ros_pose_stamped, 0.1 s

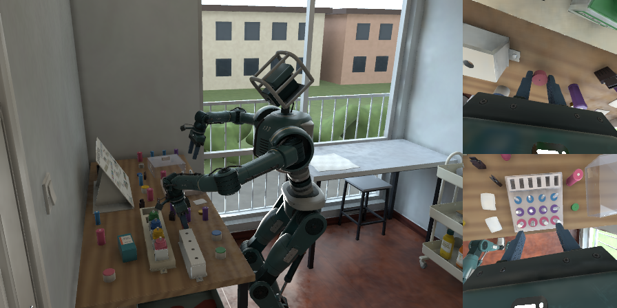R 444 -317 200, 26 -4 -96, 33 -94 13, 62. L 482 159 44, -21 -6 -98, 28 -96 0, 29. Base. Camera 431 1626 853, -9 -94 -32, -100 10 1
right_pose: {position: {x: 0.4444, y: -0.3175, z: 0.2001}, orientation: {x: 0.976, y: 0.172, z: 0.126, w: 0.042}}
right_gripper: {position: 0.0623}
left_pose: {position: {x: 0.4820, y: 0.1593, z: 0.0437}, orientation: {x: 0.984, y: 0.139, z: -0.111, w: 0.013}}
left_gripper: {position: 0.0293}
base: {forward: 0.0000, left: 0.0000, turn_left: 0.000}

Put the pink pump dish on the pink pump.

right_pose: {position: {x: 0.4442, y: -0.3175, z: 0.2003}, orientation: {x: 0.976, y: 0.173, z: 0.126, w: 0.043}}
left_pose: {position: {x: 0.4891, y: 0.1787, z: 0.0831}, orientation: {x: 0.972, y: 0.208, z: -0.105, w: 0.020}}
left_gripper: {position: 0.0149}
